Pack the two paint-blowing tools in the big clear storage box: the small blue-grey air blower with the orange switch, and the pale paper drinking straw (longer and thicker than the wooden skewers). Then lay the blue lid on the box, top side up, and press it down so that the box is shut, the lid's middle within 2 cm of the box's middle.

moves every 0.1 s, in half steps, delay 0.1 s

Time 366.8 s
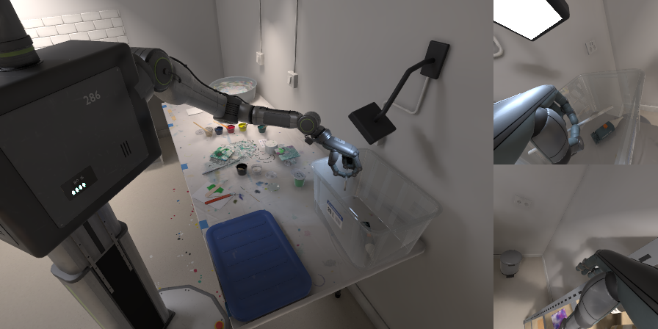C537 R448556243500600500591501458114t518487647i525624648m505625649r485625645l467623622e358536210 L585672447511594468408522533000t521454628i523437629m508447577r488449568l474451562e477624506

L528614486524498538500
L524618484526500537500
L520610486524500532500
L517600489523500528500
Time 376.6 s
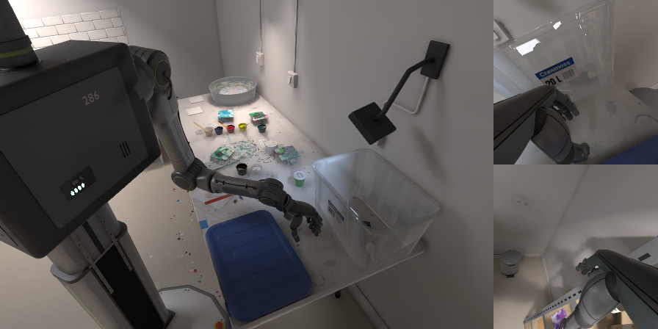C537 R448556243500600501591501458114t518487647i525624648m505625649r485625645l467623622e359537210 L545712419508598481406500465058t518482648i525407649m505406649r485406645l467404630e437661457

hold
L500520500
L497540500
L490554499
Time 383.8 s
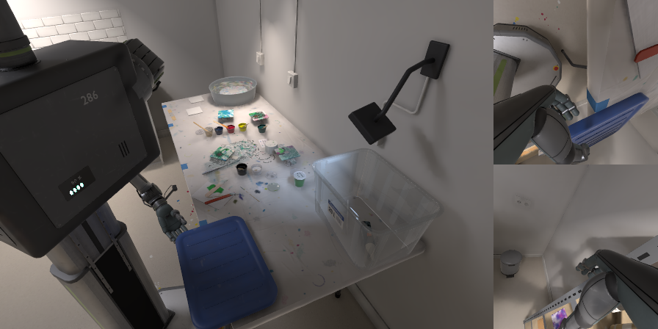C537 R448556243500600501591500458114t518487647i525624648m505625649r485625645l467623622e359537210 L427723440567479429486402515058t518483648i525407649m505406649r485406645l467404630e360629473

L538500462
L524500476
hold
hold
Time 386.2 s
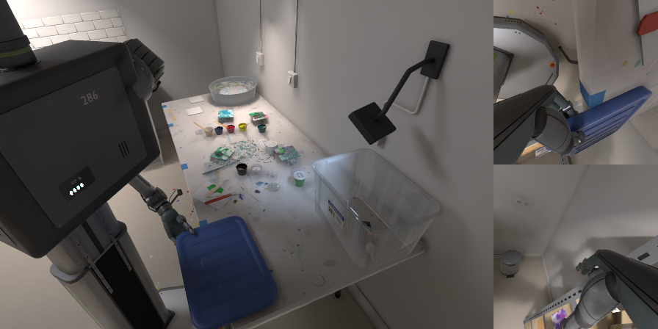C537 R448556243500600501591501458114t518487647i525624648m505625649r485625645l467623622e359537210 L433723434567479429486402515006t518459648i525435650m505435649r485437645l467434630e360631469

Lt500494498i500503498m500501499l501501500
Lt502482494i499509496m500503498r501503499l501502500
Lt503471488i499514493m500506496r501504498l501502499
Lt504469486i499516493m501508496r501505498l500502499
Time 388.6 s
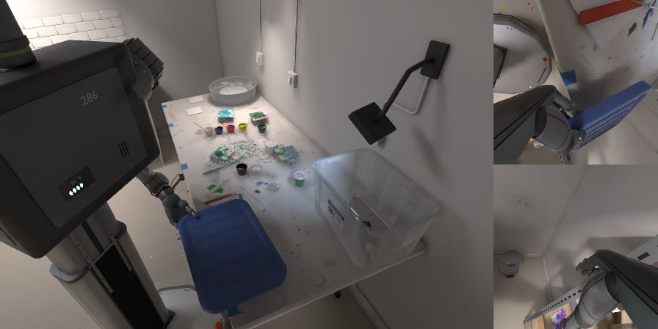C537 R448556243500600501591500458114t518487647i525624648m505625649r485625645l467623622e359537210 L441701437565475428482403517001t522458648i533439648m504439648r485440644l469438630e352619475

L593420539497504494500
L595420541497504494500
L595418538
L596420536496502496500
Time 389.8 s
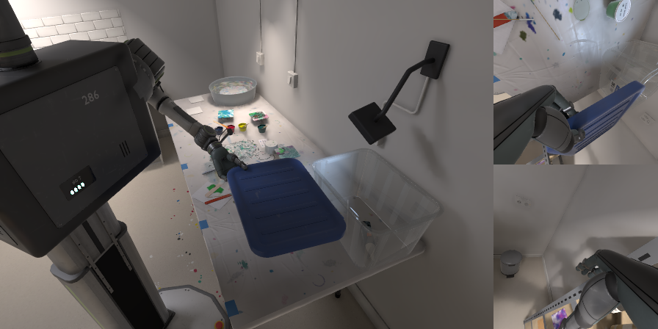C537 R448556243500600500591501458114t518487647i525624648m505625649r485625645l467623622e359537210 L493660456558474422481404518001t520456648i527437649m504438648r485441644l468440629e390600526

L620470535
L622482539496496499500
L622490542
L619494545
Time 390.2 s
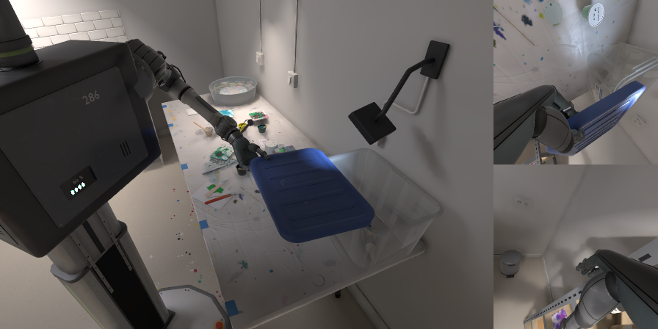C537 R448556243500600500591501458114t518487647i525624648m505625649r485625645l467623622e359537210 L515655462557474422482403518001t519456647i527437649m505438648r485440644l468440629e412595535

L619496548497496497500
L618494549497494497500
L616492551
L613492551497494497500
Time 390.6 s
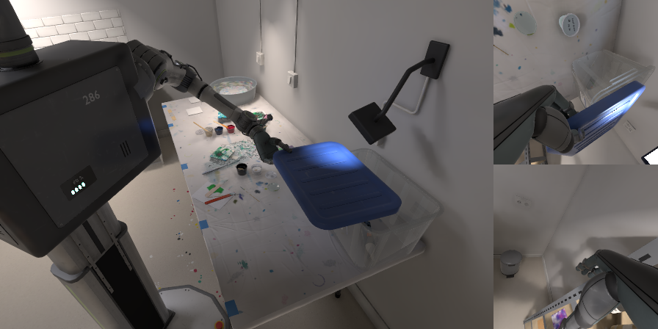C537 R448556244500600500591501458114t518487647i525624648m505625649r485625645l467623622e359537210 L537655471558474423481404518001t519456647i527437649m505438648r485440644l468440629e428596536

L605490548
L585492539499496499500
L559492528499496499500
L531494517
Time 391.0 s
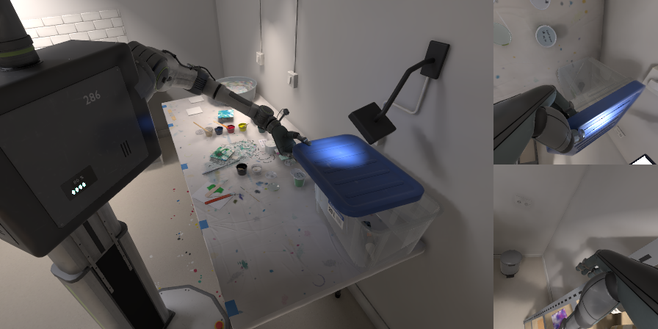C537 R449556244500600500591501458114t518487647i525624648m505625649r485625645l467623622e359537210 L555654479560474424481403518001t519456647i527437649m505438648r485440644l468440629e442599534

hold
hold
hold
hold
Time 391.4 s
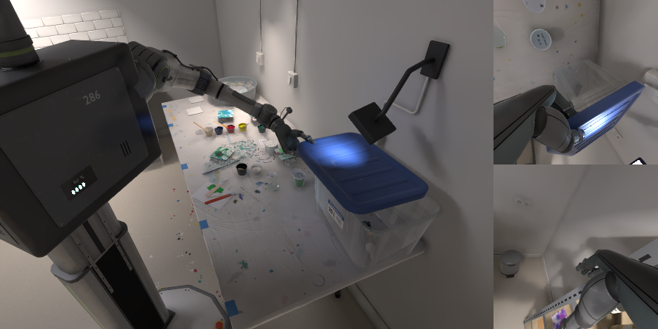C537 R448556244500600500591501458114t518487647i525624648m505625649r485625645l467623622e359537210 L558653481561474425481403518001t519456647i527437649m505438648r485440644l468440629e444600533

hold
hold
L497496497
L496494496
hold
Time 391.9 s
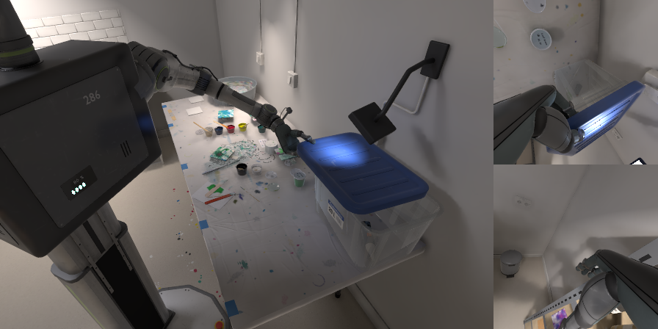C537 R448556244500600500591501458114t518487647i525624648m505625649r485625645l467623622e359537210 L558653480561474425481403518001t519456647i527437649m505438648r485440644l468440629e444600533

hold
hold
L508512503499498496500
L520526506500498494500t499469486i497522489
L524536507503498494500
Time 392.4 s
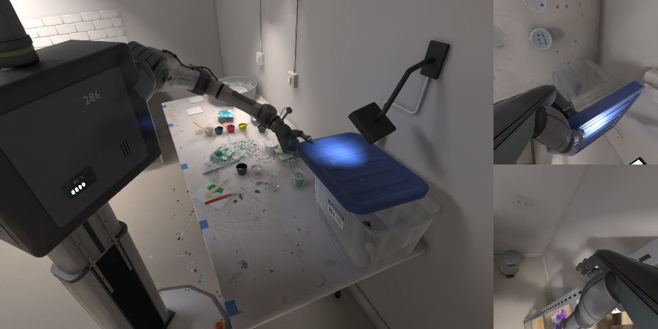C537 R448556244500600500591501458114t518487647i525624648m505625649r485625645l467623622e359537210 L558654480561474425480403517001t519456647i527437649m505438648r485440644l468440629e444600533

L523536506503498494500
L513534504i501520492
L506530503
L500526500i498522490
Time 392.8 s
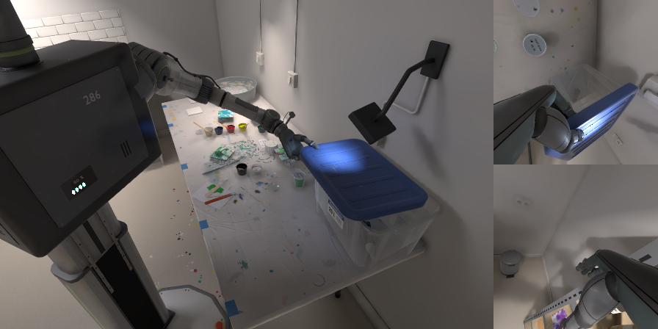C537 R449556244500600500591501458114t518487647i525624648m505625649r485625645l467623622e359537210 L562661482561475425478404515001t518456647i525437649m505438648r485441644l468440629e447609528

L499524499500500500500t498475491i492518491m501504498r501502499
L499518499t498491497i495506497m500501499r500501500
L497510500t499500500i500499500m500499500r500499500
L497504500m499498500r500498500l499500500
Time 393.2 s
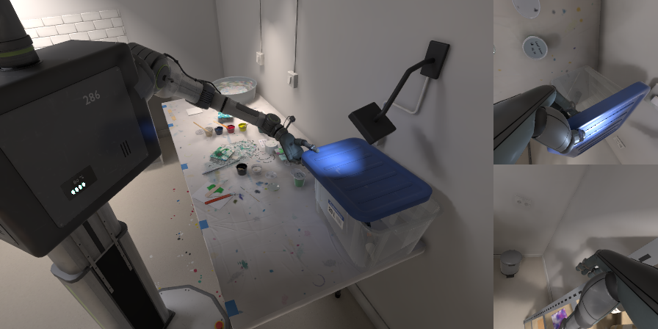C537 R448556244500600500591501458114t518487647i525624648m505625649r485625645l467623622e359537210 L563666482561475425478403514001t520458648i530439649m505439648r485441644l468439630e447613526

L497504500t499500499i501498500m500498500r500498500l500499500
L497504500t499500499i500498500m500498500r500498500l499499500
L497504500t499502499i500496500m500496500r500496500l500498499
L497504500t499506500i499491500m500491501r500491500l499492500
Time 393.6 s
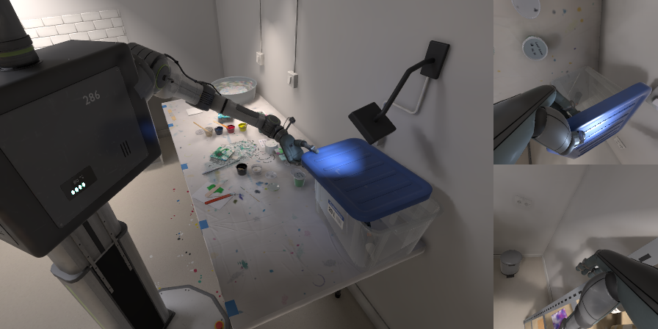C537 R448556244500600500591501458114t518487647i525624648m505625649r485625645l467623622e359537210 L563667482561475425478404515005t519460647i530436649m505437648r485439644l468438630e447614525

L497504500t499509500i499488500m500488501r500491500l500484500
L499504501t499510501i498487501m500487501r500487500l500482500
L499504501t500510500i498488500m500488500r500486501l500489501
L499504501t500510500i497489500m500489500r500485501l500487500
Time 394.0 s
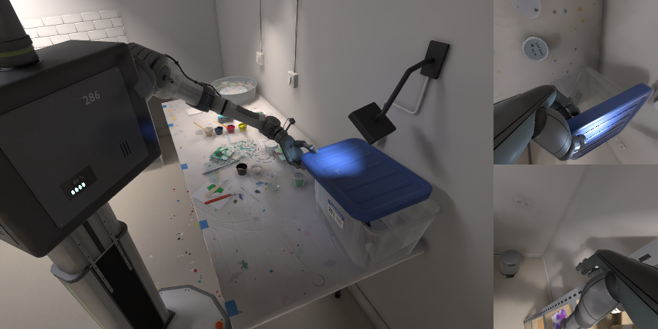C537 R448556244500600500591501458114t518487647i525624648m505625649r485625645l467623622e359537210 L563668482561475425478404515026t518468648i528424649m505424649r485428644l468423630e448615524

L497504500t500511500i498489500m500489500r500487501l500487500
Li498491500m500491500r500490500l500488500
hold
Lt500501500
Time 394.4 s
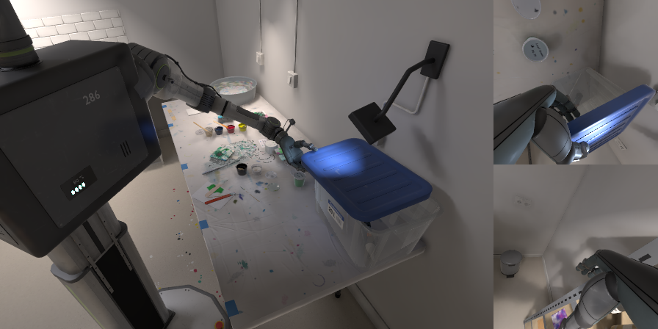C537 R448556244500600500591501458114t518487647i525624648m505625649r485625645l467623622e359537210 L563669482561475425478404515053t518481648i525410649m505410649r485410645l468407630e448616524

Lt500499500r500499500
hold
L496498501
L483498511
L468498521
L455498531501502501500
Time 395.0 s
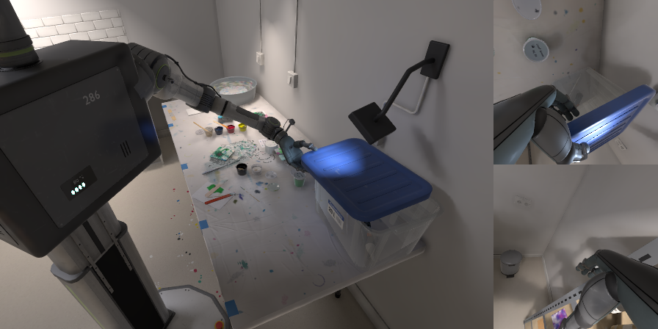C537 R448556244500600500591501458114t518487647i525624648m505625649r485625645l467623622e359537210 L562669482561475425478404515055t518481648i525408649m505408649r485407645l468404630e447616524

L449496534503504503500
L451496536503508508500
L455496534504512513500
L461496531504514516500
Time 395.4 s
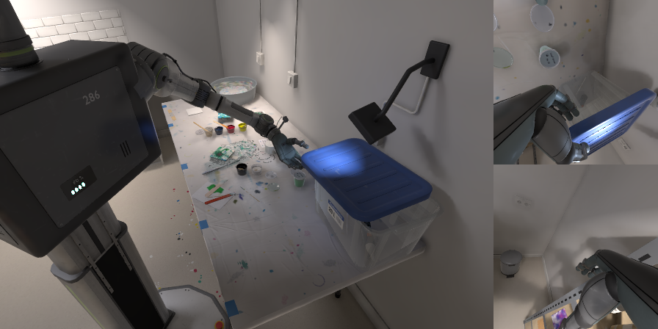C537 R448556244500600500591501458114t518487647i525624648m505625649r485625645l467623622e359537210 L554669488560477423481403514055t518481648i525408649m505408649r485407645l468404630e442610528

L466492528506514514500
L475478520504512510500
L483462511501508507500
L492454503
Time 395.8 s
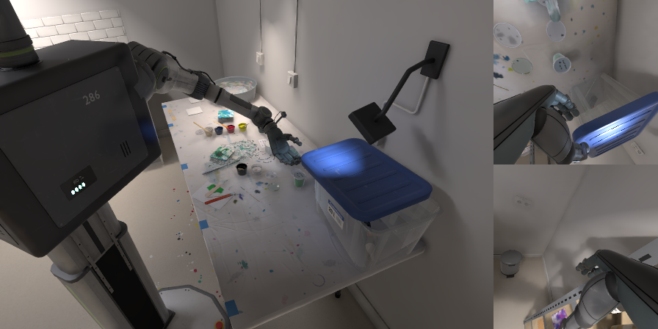C537 R448556244500600500591501458114t518487647i525624648m505625649r485625645l467623622e359537210 L547668493555485418491401512055t518481648i525408649m505408649r485407645l468404630e442603532

L497456500
L499470499
hold
hold
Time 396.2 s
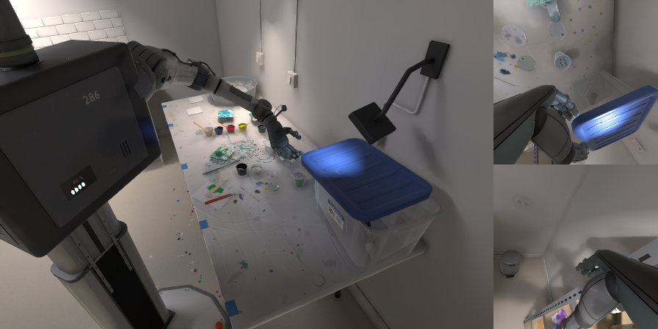C537 R448556244500600500591501458114t518487647i525624648m505625649r485625645l467623622e359537210 L547661493554486417493401512055t518481648i525408649m505408649r485407645l468404630e443595536

hold
L506498489
L513498476
L520498466
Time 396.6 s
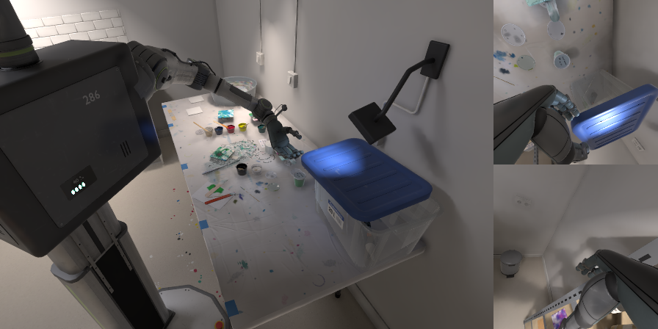C537 R448556244500600500591501458114t518487647i525624648m505625649r485625645l467623622e359537210 L547661492554486417492401512055t518481648i525408649m505408649r485407645l468404630e443595536

L521498465
L521498465
L518496465
L515496467
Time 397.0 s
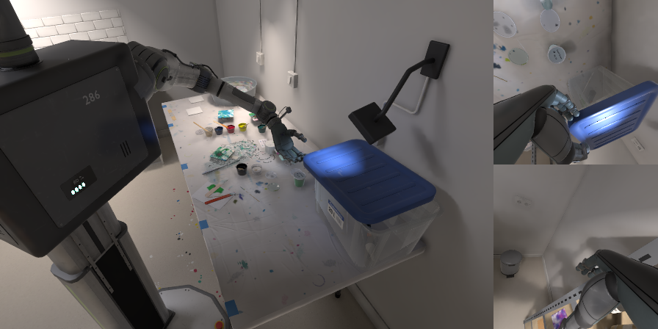C537 R448556244500600500591501458114t518487647i525624648m505625649r485625645l467623622e359537210 L551661486554486417492401512055t518481648i525408649m505408649r485407645l468404630e445598534

L511496469
L508498472
L507498473
L507498473i501499500
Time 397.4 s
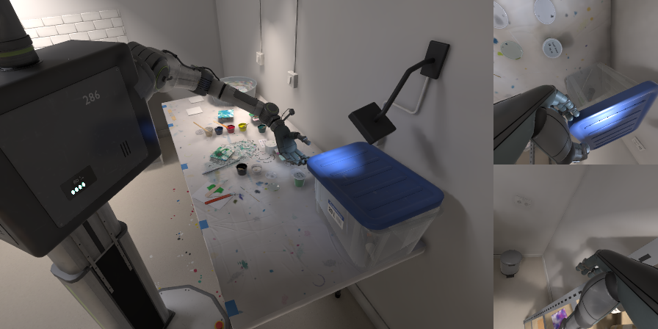C537 R448556244500600500591501458114t518487647i525624648m505625649r485625645l467623622e359537210 L554661481554486417492401512055t518481648i525408649m505408649r485407645l468404630e446600533

L506498475
hold
hold
L499498499
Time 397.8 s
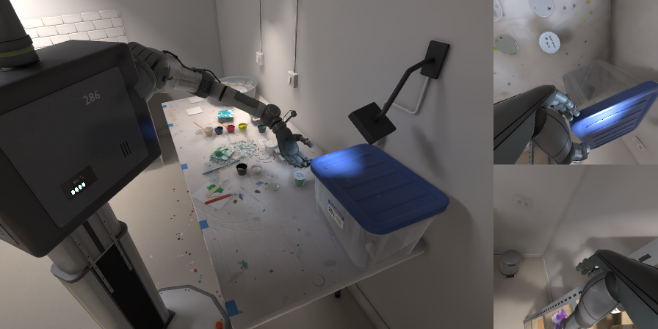C537 R448556244500600500591501458114t518487647i525624648m505625649r485625645l467623622e359537210 L555661477554486417492401512055t518481648i526408649m505408649r485407645l468404630e447602532

Li499500500
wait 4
L496498501
hold
hold
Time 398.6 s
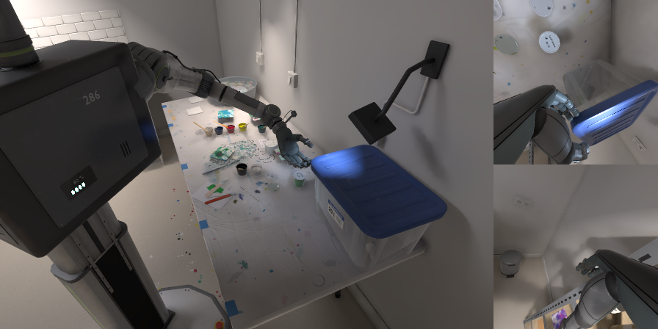C537 R448556244500600500591501458114t518487647i525624648m505625649r485625645l467623622e359537210 L555661477554486417492401512055t518481648i525408649m505408649r485407645l468404630e447603532

hold
L490478510503502500500t500498500i500501500m500502500r500502500
L486458517507502499500t500495500i500505500m500505500r500505500l500503500
L494452514518504496500r500505500
L511458503530506493500t500496500i500505500m500505500r500505500l500503500
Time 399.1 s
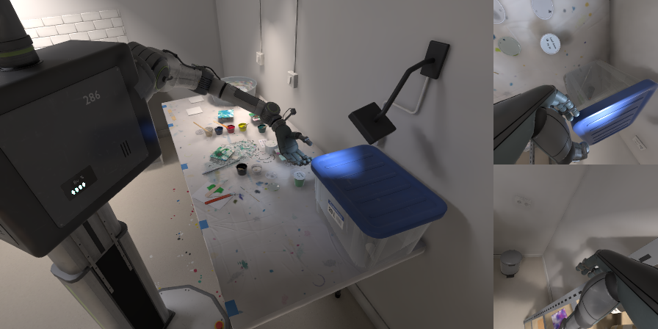C537 R448556244500600500591501458114t518487647i525624648m505625649r485625645l467623622e359537210 L554658478554487417492401510052t518479648i525409649m505410649r485409645l468405630e447598534

L525464494538508490500t500496500i500504500m500505500r500505500l500503500
L531468491541508487500i500504500m500505500r500505500l500503500
L532472490541506487500t500497500i500504500m500505500r500505500l500504500
L531476489541506487500t500496500i500504500m500505500r500505500l500504500
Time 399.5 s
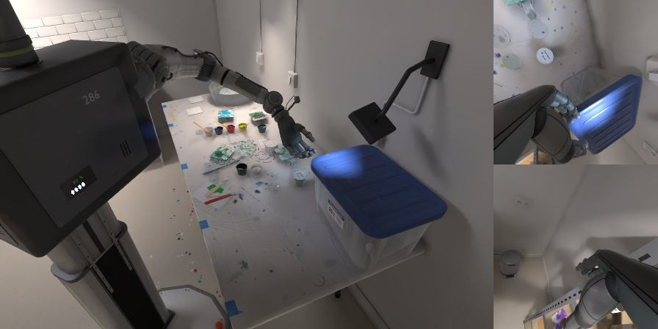C537 R448556244500600500591501458114t518487647i525624648m505625649r485625645l467623622e359537210 L557652478549503413487401490040t518474648i525415649m505416649r485416645l468409630e452586537

L528480489540506489500i500504500m500505500r500505500l500504500
L527482487538506487500t500496500i500504500m500505500r500505500l500504500
L525486486535504487500t500496500i500504500m500505500r500505500l500504500
L524488484535502487500t500496500i500504500m500505500r500505500l499504500
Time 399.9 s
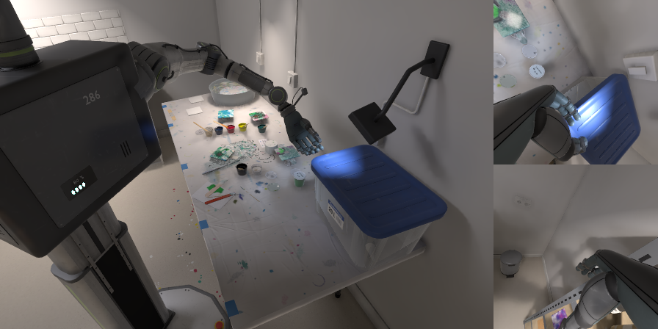C537 R448556244500600500591501458114t518487647i525624648m505625649r485625645l467623622e359537210 L563650476547521414479408466031t518470648i525420649m505423649r485422645l468414630e457580538

L523490483537502486500t500496500i500504500m500505500r500505500l499505500
L521490482540502486500t500496500i500504500m500505500r500505500l500505500
L520492480541502484500t500496500i500504500m500505500r500505500l500506500
L520492480541500484500t500496500i500505500m500505500r500505500l500506500
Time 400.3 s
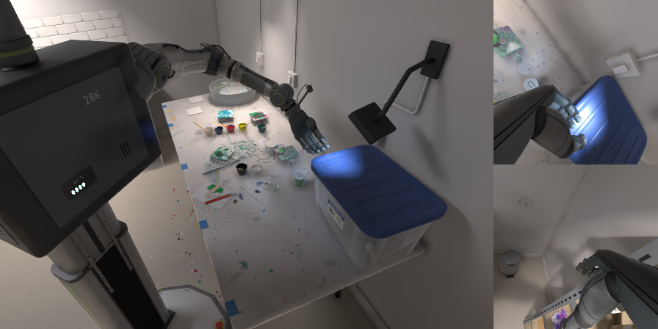C537 R448556244500600500591501458114t518487647i525624648m505625649r485625645l467623622e359537210 L568649473547536420471421447020t518465648i525425649m505429649r485429645l467420630e460582536

L517492480542498483500t500496500i500505500m500505500r500505500l500506500
L515492479541498481500t500495500i500505500m500505500r500506500l500506500
L514494480541498481500t500495500i500505500m500505500r500505500l500506500
L513496479540498483500t500495500i500505500m500504500l500506500
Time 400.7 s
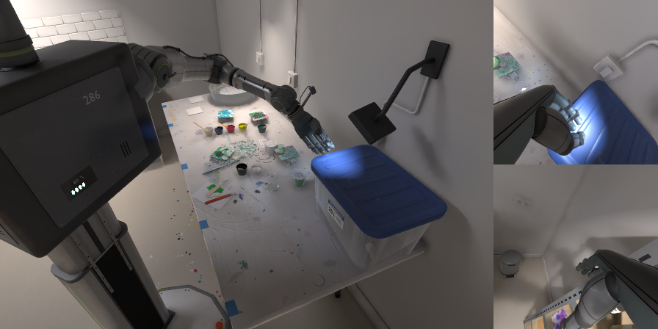C537 R448556244500600500591501458114t518487647i525624648m505625649r485625645l467623622e359537210 L571648470552551431464440428009t518460648i525431649m505435649r485435645l467428630e463591533

L513498479541496484500t500495500i500505500l500506500
L513500476540496483500t499495500i500505500l500505500
L513502476541496481500t499495500
L511502475541496481500t500497500i500501500
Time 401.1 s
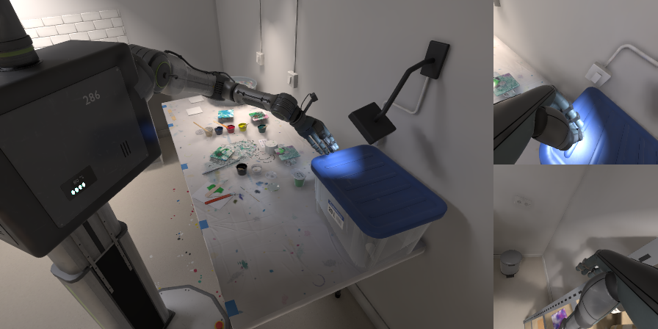C537 R448556244500600500591501458114t518487647i525624648m505625649r485625645l467623622e359537210 L575649467558561447460465415000t518454648i525437650m505439649r485438645l467435630e464608524

L511504475541496484500t501492497i500505498m500502499
L513504473541494484500t502482493i499511496m500505498
L515506473542494486500t503477490i499514494m500506496
L517510474542494486500t502487495i499509496m500503498
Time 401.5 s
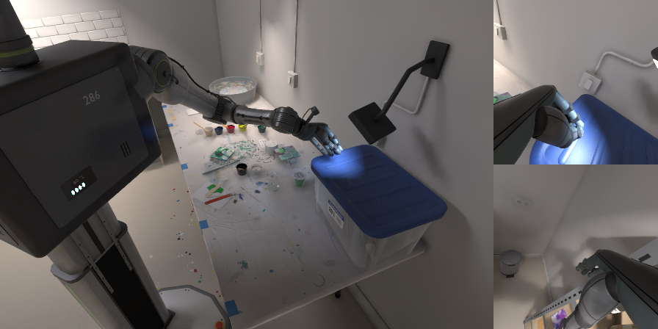C537 R448556243500600500591501458114t518487647i525624648m505625649r485625645l467623622e359537210 L577649463566566465460492409000t518450647i525438649m505441649r485439645l467436630e465627510

L518512473542494489500t501496499i500504499m501500500
L520514472542494489500t500501500i500502500m500499501
L521514467542494491500
L524514465544492493500
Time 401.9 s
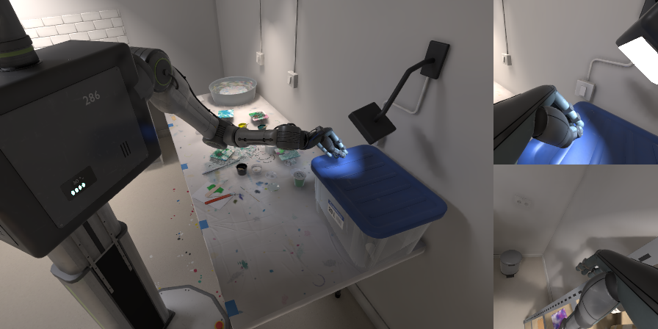C537 R448556243500600500591501458114t518487647i525624648m505625649r485625645l467623622e359536210 L581651460572568485463519409000t517450647i525438650m505440649r485439645l467436630e464643490

L527510459542492494500i500502499
L527508456542492497500
L528504452544494501500
L528502452542494506500i500502499
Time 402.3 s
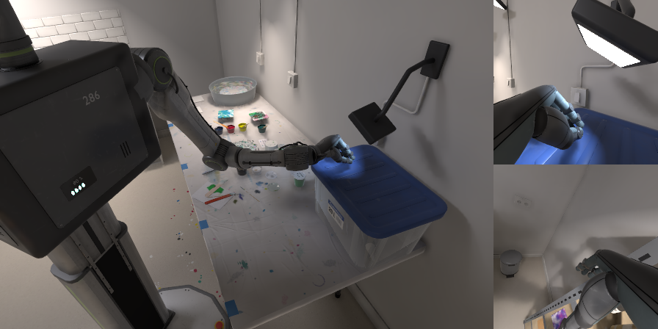C537 R448556243500600500591501458114t518487647i525624648m505625649r485625645l467623622e358536210 L586653453574567507468544416000t517452647i525439650m504440649r485439645l467436630e466653469

L531500452542494511500
L534500455538494518500
L535500459535494524500t501497499
L535502462531494528500
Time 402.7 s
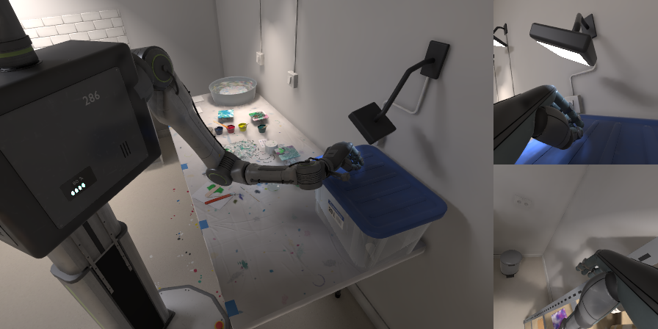C537 R448556243500600500591501458114t518487647i525624648m505625649r485625645l467623622e358536210 L592654445569567528468563429000t517451647i525439649m504440649r485439645l467436630e472655452

L532502465528494531500
L532502467524496532500
L527502473521496530500t501497500i499503499
L520502480516498524500
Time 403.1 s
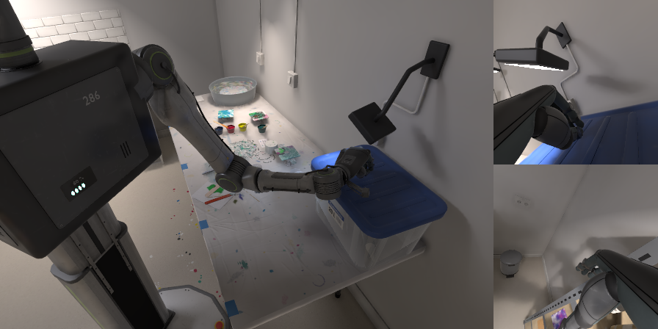C537 R448556243500600500591501458114t518487647i525624648m505625649r485625645l467623622e358536210 L598654439554572543458568440000t517451647i526439649m504440649r485439645l467436630e482652441

L513502487510498516500
hold
L500500500500500503500
Lt501498499i500503499
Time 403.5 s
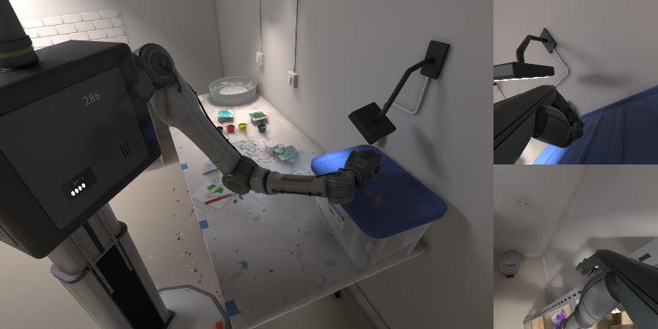C537 R448556243500600500591501458114t518487647i525624648m505625649r485625645l467623622e358536211 L601655436545574550450567445000t517451648i525438650m504440649r485439645l467436630e487649435

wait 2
L500498503
hold
L501498504
L503498506
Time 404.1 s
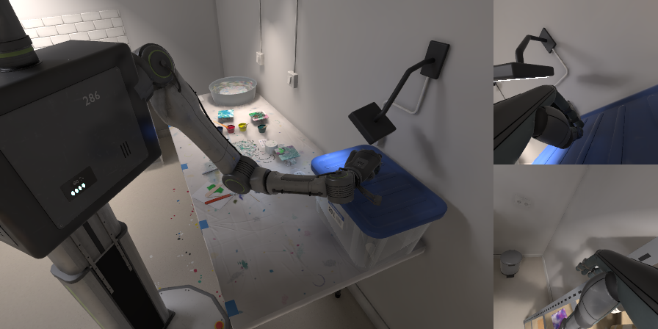C537 R448556243500600501591501458114t518487647i525624648m505625649r485625645l467623622e358536211 L601655436545574549450567445000t517451647i525438650m504440649r485439645l467436630e487649436

hold
hold
hold
L496514501
L496528501
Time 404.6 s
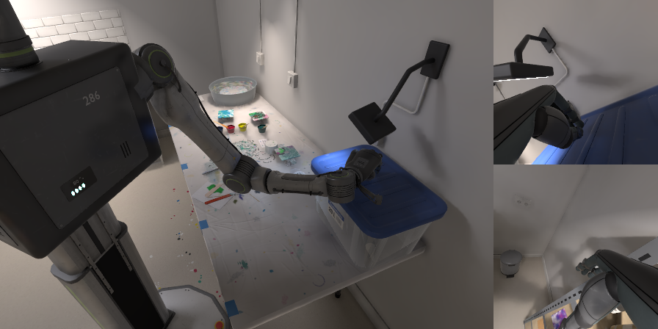C537 R448556243500600501591501458114t518487647i525624648m505625649r485625645l467623622e358536211 L601655436545574549450567445000t517451647i525438650m504440649r485439645l467436630e488649436

L496534501
L496528501
L497522503
L497522503t501494498i499506498m501502499
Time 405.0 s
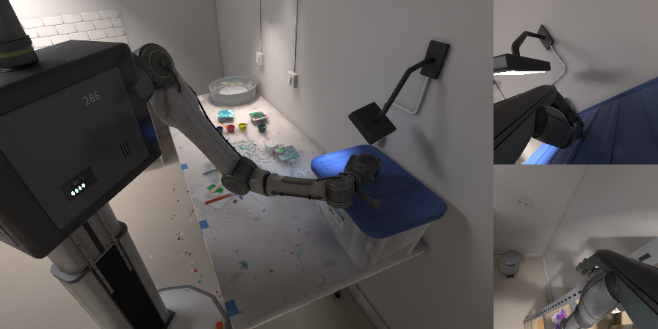C537 R448556243500600501591501458114t518487647i525624648m505625649r485625645l467623622e358536211 L601660436545574549450567445000t517450647i525438650m504440649r485439645l467436630e486649435

L499524504t502484493i499513495m501505497
L500528506t504475487i498519491m501509495
L501530507
L500530508t504479489i498519492m501510496r500503500l500501500
